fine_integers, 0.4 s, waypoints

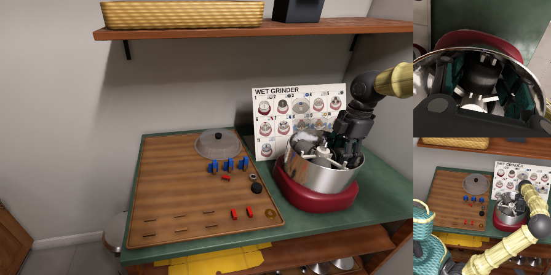R 719 -349 139, 0 0 -100, -97 -24 0, 66. Base. Head 8 34. Camera 138 11 565, 82 11 -56, 14 -99 0
71948,-34885,13926,24717,-19386,-6,6629,0,0,0,1378,5970

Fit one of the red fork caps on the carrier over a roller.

71588,-34312,21196,24721,-19384,1,6627,-6,2,-2,1363,5971
